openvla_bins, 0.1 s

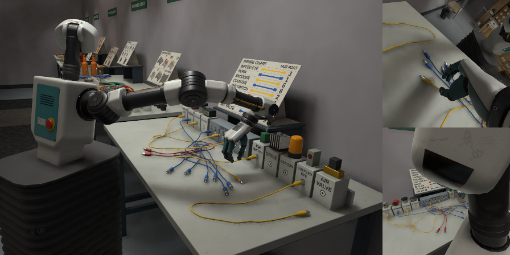R 170 118 1142, -3 96 29, -89 11 -45, 23, tips 15 28 124, 24 66 125, 6 66 125, -10 40 66, -21 39 60. Base. Camera 522, 3 -96 -29

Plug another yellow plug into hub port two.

130 142 125 128 131 129 62 128 128 128 128 128 128 128 128 128 128 128 128 128 128 128 128 128 128
